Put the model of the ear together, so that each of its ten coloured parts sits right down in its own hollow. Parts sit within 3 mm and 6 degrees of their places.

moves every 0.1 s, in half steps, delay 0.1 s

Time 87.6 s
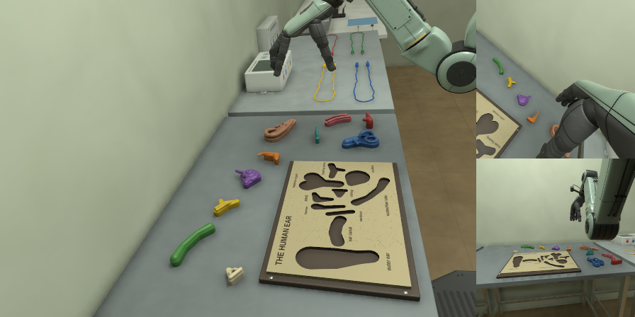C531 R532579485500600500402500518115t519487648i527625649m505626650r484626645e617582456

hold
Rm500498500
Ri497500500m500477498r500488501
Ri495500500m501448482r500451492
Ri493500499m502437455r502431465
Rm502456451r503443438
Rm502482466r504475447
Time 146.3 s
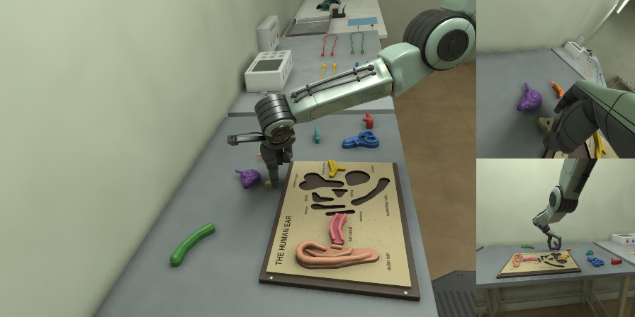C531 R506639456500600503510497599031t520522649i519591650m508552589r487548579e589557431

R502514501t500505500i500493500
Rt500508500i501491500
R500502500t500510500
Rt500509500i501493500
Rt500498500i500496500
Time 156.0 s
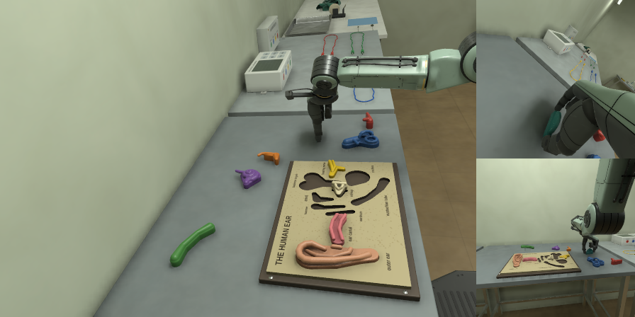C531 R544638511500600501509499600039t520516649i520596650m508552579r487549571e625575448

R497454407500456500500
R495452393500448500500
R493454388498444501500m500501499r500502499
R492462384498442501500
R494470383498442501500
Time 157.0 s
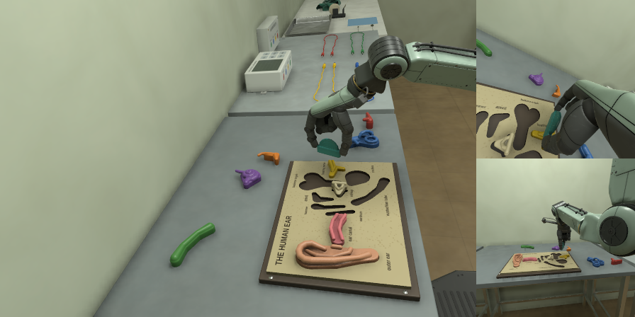C531 R541622452499600502421498561040t519516649i520596650m508554576r487552568e652579437

R494520383496444501500
R493528386496446501500
R493536394496448501500
R495536414498456499500
R497532437498468499500
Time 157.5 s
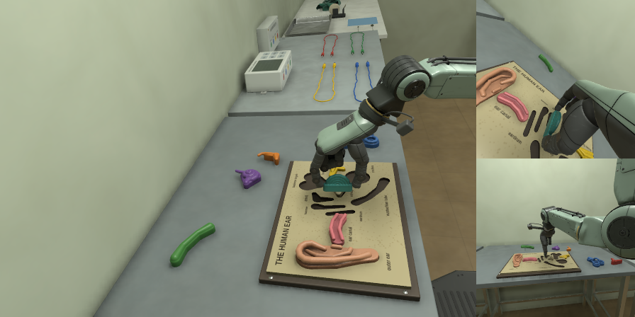C531 R539629421499600501401498515040t519516649i520596650m508554576r487552568e655579438

R497526461496480501500
R499518482
R500510492498498501500
R499504498
R498502501
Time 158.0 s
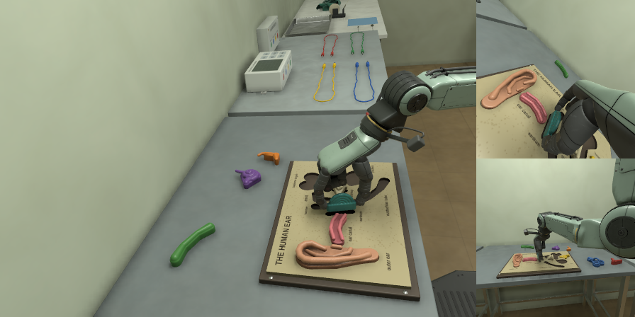C531 R539634414499600500400499502040t519516649i520596650m508554576r487552568e654579438

hold
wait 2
R500502500
R498504501502498499500
R498506499
R499508498502500499500
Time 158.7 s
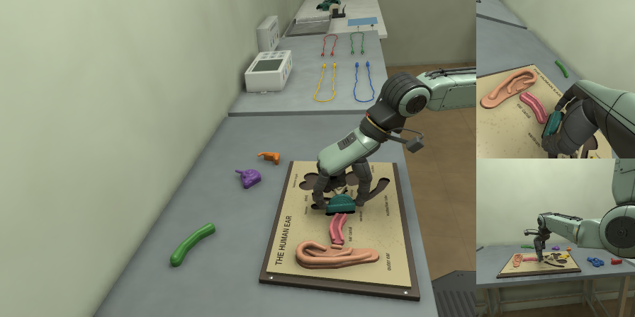C531 R539635414499600500400499502040t519516649i520596650m508554576r487552568e653579438

R500510500
R500510500
R500508500
R500506500
R500506500
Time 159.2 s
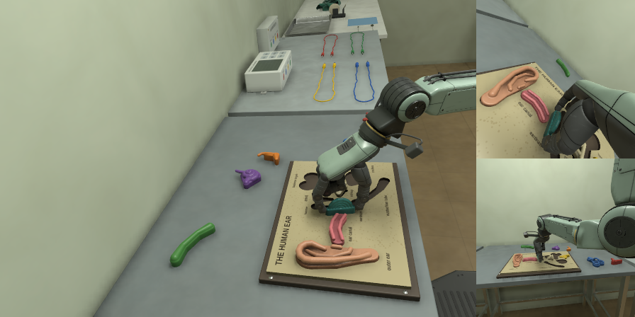C531 R539637414499600501400499502040t519516649i520596650m508554576r487552568e653579437

hold
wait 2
R500502500t500504500i500496500
Rt500499500i500499500
Ri500501500
R500498500
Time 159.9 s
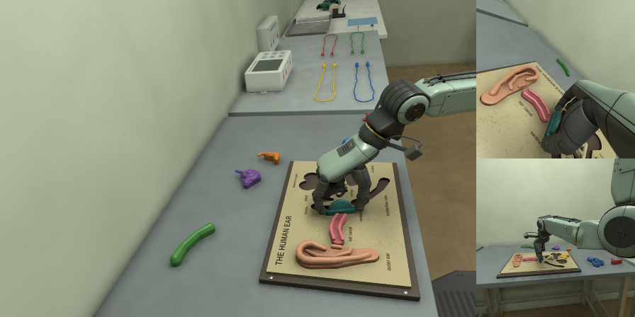C531 R538638414499600501400499502041t519515649i520597650m508554576r487552568e653579437

R500490500t500499500i500501500
R501480502i500501500
R502468506502502501500t500496500i500504500m500500501r500499501
R503462512504506501500t500497500m500499506r500498505
R508470527513512501500i500502500m500498509r500497508
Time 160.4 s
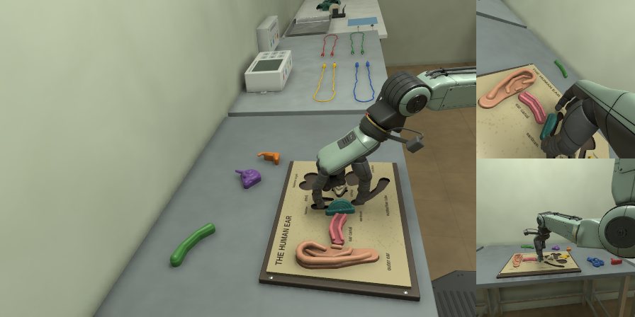C531 R539633415498600502400498503045t519512649i520600650m508554576r487551568e653579438

R511484545521520502500t500502500i500497500m500499512r500498510
R514494556526526503500t500506500i500493500r500499507
R515500562527528501500t500509500i500494500
R513502554527526501500t500504500i500495500m500500501
R510502543523520500500t500504499i500495500
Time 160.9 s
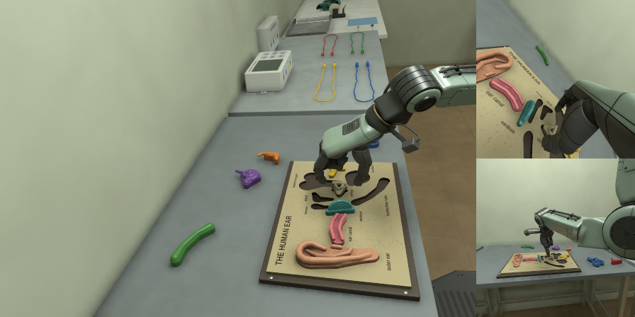C531 R542629429499597523403494524036t520518649i520595650m508553590r487549579e655579438

R506500527514512498500t500500499i500499500
R502500514506506498500t500504500i500496500m500500498r500500499
Rt500500501i500499500m500500501r500500501
R500500500502500499500m500500501r500500501
Rt500505500i500495500m500500499r500500499
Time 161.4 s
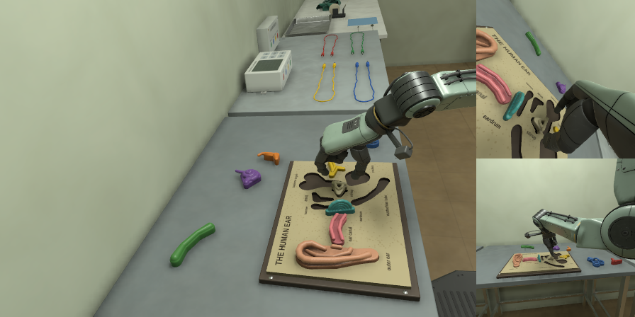C531 R543629435502595531405492531031t519521649i520590650m508552589r487549580e654579438

Rt500502499i499500500m499500500r500500499
Ri500501500m500500501
Rm500500501r500500501
Rt500499500
R500502500
R498506501
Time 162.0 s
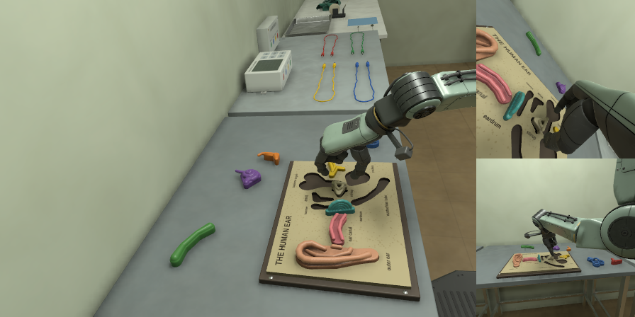C531 R543629435502595531405492531030t519522648i520590650m508552590r487549580e654579438

R498514501499502498500
R498522501499502496500
R500526500
R501522502t500501500i499499500
R501514502t500505500i500495500
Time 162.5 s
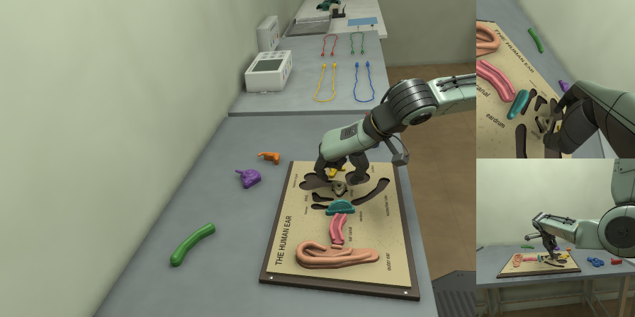C531 R543633435504595531405494532030t519522648i520590650m508552590r487549580e653579437

R500508500t500508500i500492500
Rt500510500i501490500
Rt500499500i500499500
Rt500503499i500496499m500500498r500500498
Rt501506499i501493499m500500496r500500496
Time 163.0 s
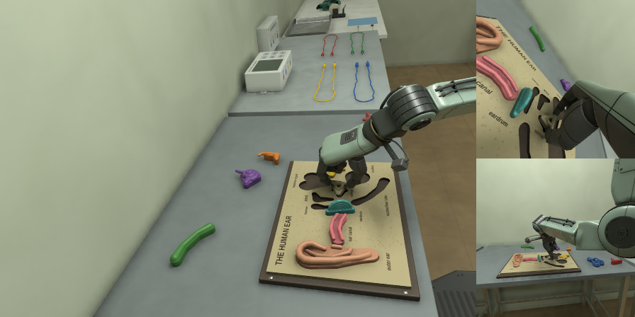C531 R543636435504595531405494532019t519529649i520583650m508552590r487549580e653579437

Rt501507499i501492499
Rm500500496r500500496
Rt500507499m500500496r500500497
R500494500m500500496r500500497
R500490500498500501500m500500496r500501497
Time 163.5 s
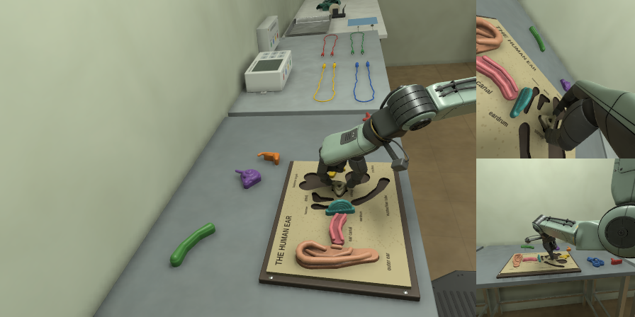C531 R543636435504595531405494532017t520530648i521581650m508553584r487549574e653579437

R501482502496500501500
R501476504490498501500t501507499m500500496r500501497
R501480504478496504500
R502488506469496507500m500501497r500501497
R504496507467496507500
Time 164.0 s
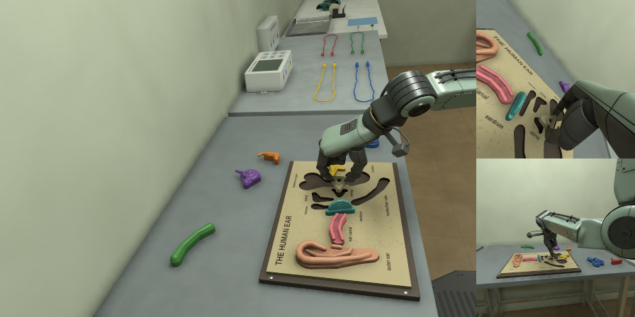C531 R543632435502598522405495531017t519530648i520581650m508553578r487550570e655579438

R502502508469496509500
R501508504479498506500
R501514502488500503500
R500512500496500501500
R500508500
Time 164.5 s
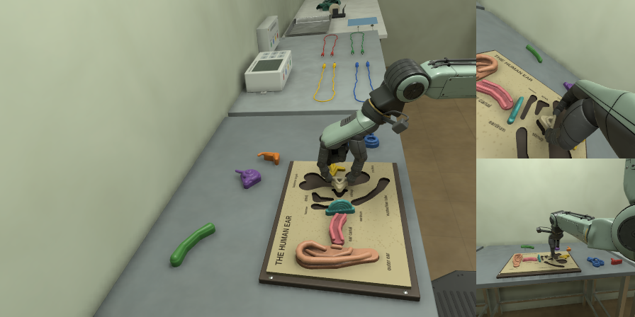C531 R543633435497600498404497529018t520530649i520581650m508554576r487551568e661579438

hold
hold
hold
hold
R500504500
R500506500500502500500
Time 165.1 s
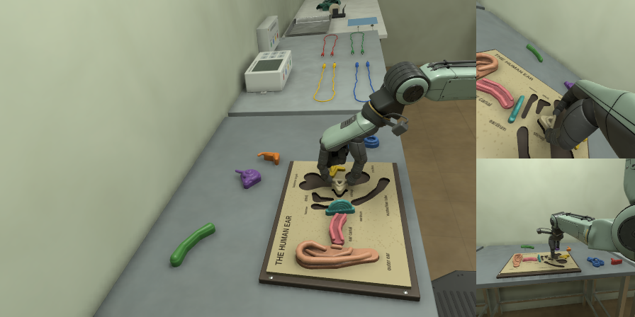C531 R543634435496600498404497529018t520530649i520581650m508554576r487551568e661579438

R500508500
R500510500
R500510500
R500508500
R500508500
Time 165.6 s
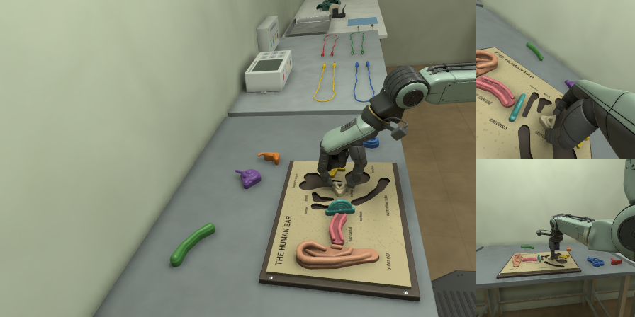C531 R543636435497600498405497530018t520530649i520581650m508554576r487551568e661579438

hold
R499504498
hold
hold
hold
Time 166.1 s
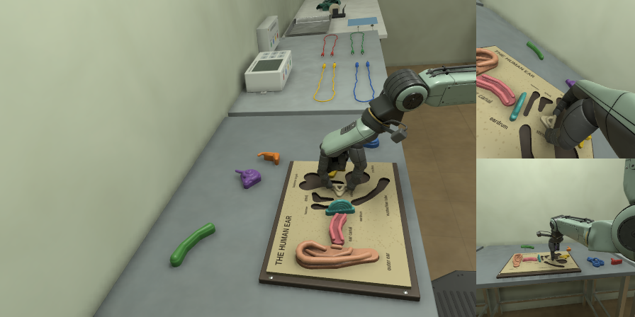C531 R543638435496600498405497530018t519530649i520581650m508554576r487551568e661579438

R500502500t500504499i500496499
Rt499500500i500499500
Rt500499500i500501500
R500498500
R500496500t501499500i500501500
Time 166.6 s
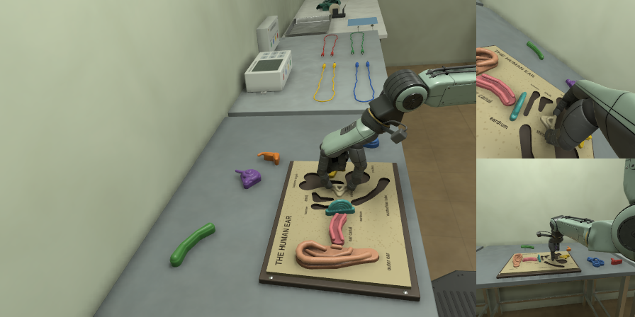C531 R543638435496600498405497530020t519529649i520582650m508554576r487551568e661579438

R500492500i500501500
R500482500t500495500i499505500m500500501r500500501
R497470503500502500500t500499500i500502500m500499505r500499504
R484464511500506500500t500496500i500504500m500500507r500499506
R466464520500512500500t500494500i500506500m500500507r500499507
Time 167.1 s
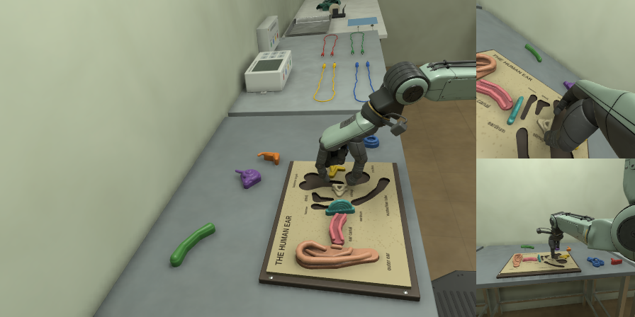C531 R543633436496600498405497531024t519526649i520586650m508553580r487550571e661579438

R439466534500522500500t500491500i500509500m500500507r500499506
R417472546501530498500t500489500i500510500m500499506r500499505
R403480552501534498500t500491500i500509500
R395490556502538499500m500500502r500500502
R396496558502538499500
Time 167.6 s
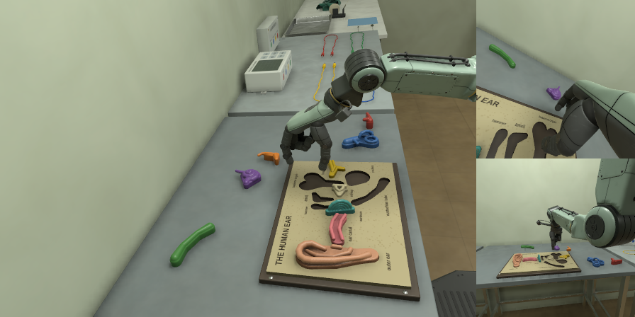C531 R522625447497600499416498554043t519513649i520599650m508552589r487549579e641578437

R400500557502536499500
R409506553502534499500
R419512546502530499500
R430516538502526499500
R441522533502522499500
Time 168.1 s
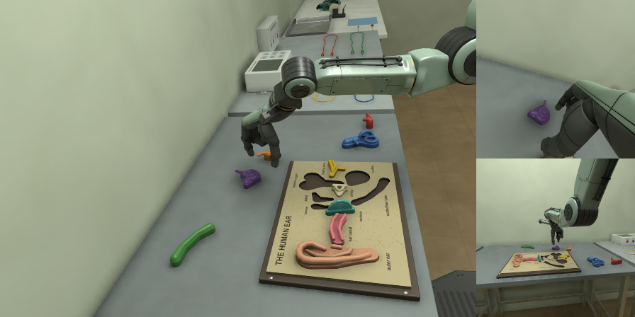C531 R497627462499600500437499578045t519512649i520601650m508552589r487549580e608569438

R459524524502514501500
R479522512502508501500
R493516504
R498508501
hold
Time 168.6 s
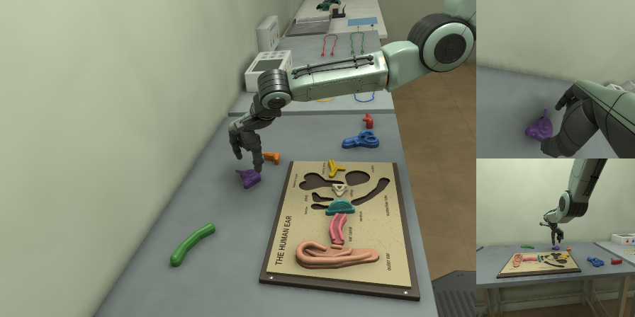C531 R489632467499600502446498584046t519512649i520601650m508552589r487549580e594561439

hold
hold
R499502498
R499504498
R500514500
R502524499498502501500
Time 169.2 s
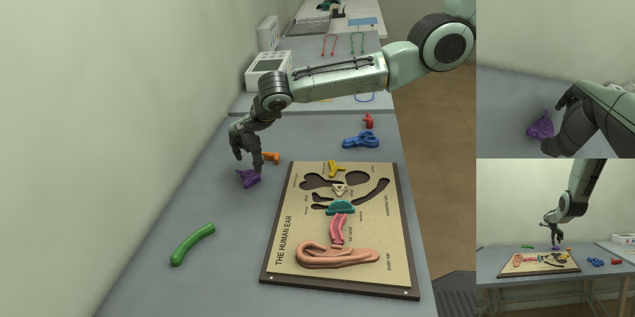C531 R488633466499600502446498584046t519512649i520601650m508552589r487549580e594561439

R500532500
R499534498
R499528498
R500522500t500503500i500499500
R500512500t500507500i500496500
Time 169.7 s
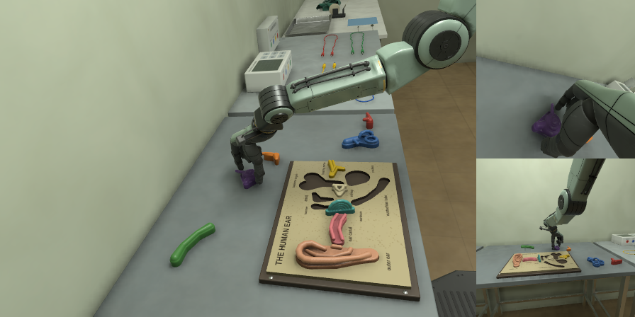C531 R488641466499600501446498584045t519512649i520601650m508552589r487549580e592559439

R500506500t500510500i500492500
Rt500510500i500490500
Rt500504500i500495500
Rt500501500i500498500
Rt501504499i501494499m500500497r500500497
Rt501507499i501492499m500500496r500500496
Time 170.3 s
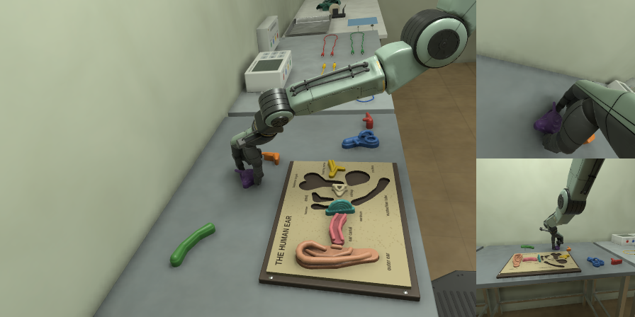C531 R488643466499600501446498584035t519519649i519594650m508552589r487549580e591558439

Rt501508499i501491499m500500496
Rt500509499m500500496r500500497
R502496499m500500496r500500497
R504490499t500508499m500500496r500500497
R517478495500502500500m500500496r500501497
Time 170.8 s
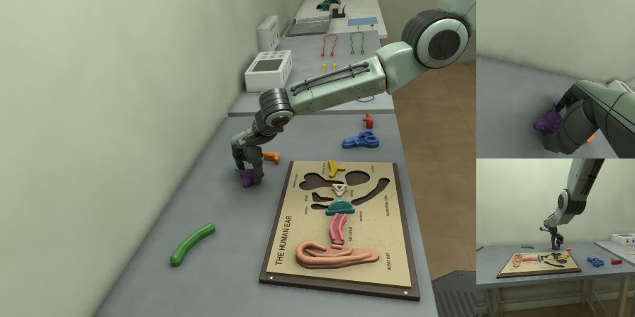C531 R489642466499600501446499584034t520520649i520593650m508553582r487549574e591559439

R535468490500506500500m500500496r500501497
R552466485502508499500
R564466482502508499500m500501497r500501497
R573470479500510500500
R585470476500514500500
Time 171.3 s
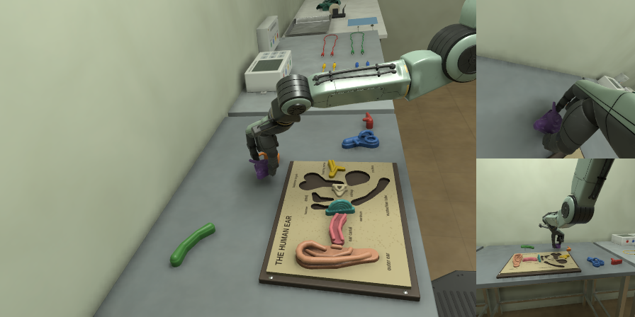C531 R499635463498600502451498587034t520520649i520593650m508553577r487550570e604567437

R598472472501514498500r499501499
R606478470501516498500
R608486470500516500500
R608494470500516500500
R608502470501516498500
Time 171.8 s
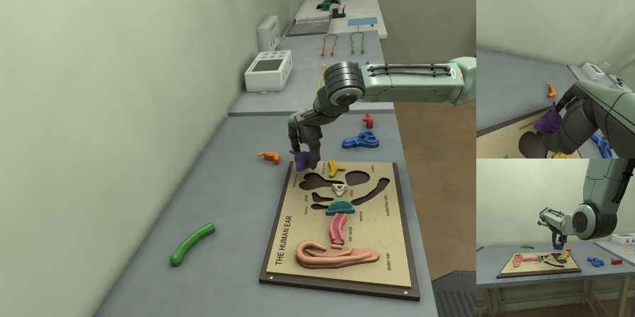C531 R526628455498600503463497593034t520520649i520593650m508554576r486551568e628576435

R604510471501516498500
R596516473499516498500
R579524478499512498500
R558528484499508498500
R533526491499506498500
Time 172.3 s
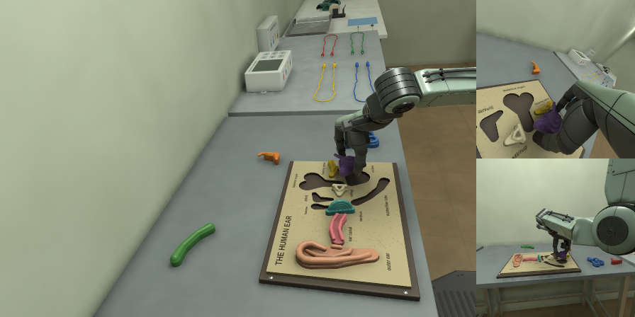C531 R554631447498600504477496597034t520520649i520593650m508554576r486551568e649579437

R513520496
R504512499
hold
hold
R500500500
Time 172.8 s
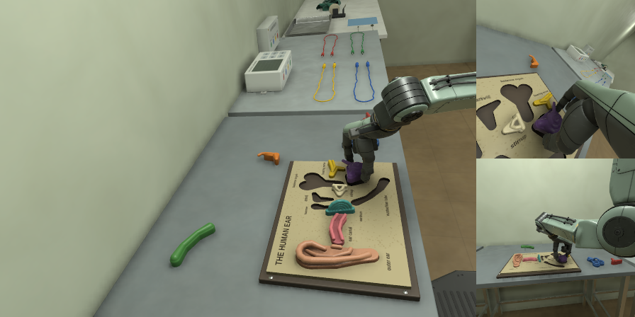C531 R557635447499600504479496598034t520520649i520593650m508554576r486551568e652579437

R500502500499500498500
R500502500499500496500
R500504500
R500506500499500498500
R500508500
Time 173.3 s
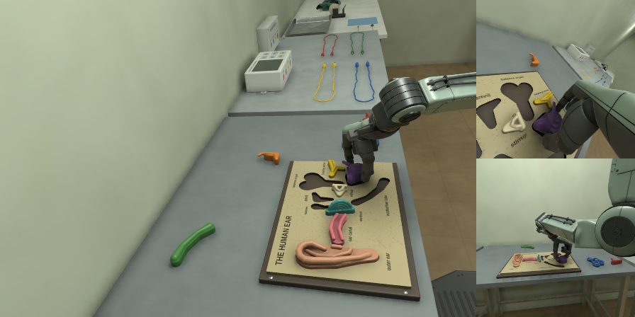C531 R558636447501600503479497598034t520520649i520593650m508554576r486551568e651579437

R500508500
R500506500
R500504500
R500504500
hold
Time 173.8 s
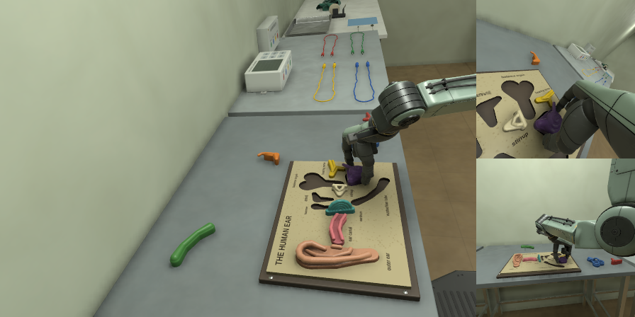C531 R558638447501600503479497598034t520520649i520593650m508554576r486551568e651579437

hold
R500502500t500504500i501496500
Rt499500500i500499500
Rt500499500i500501500
hold
Rt500498500i500501500
